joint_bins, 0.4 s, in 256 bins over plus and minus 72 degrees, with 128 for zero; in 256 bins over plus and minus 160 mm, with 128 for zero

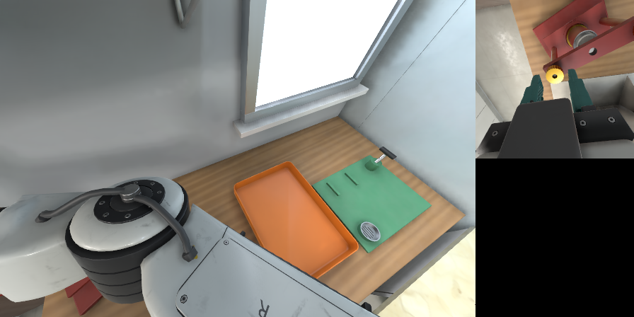R joints -46 77 -68 70 69 -105 88, 545 620 248, 0 0 -100, 38 -93 0, 42. Torso joints 520. Base. Head -6 54. Camera 515 188 581, 58 -6 -81, -10 -99 0

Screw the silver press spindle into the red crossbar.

155 135 110 162 147 135 141 115 128 128 128 128 128 128
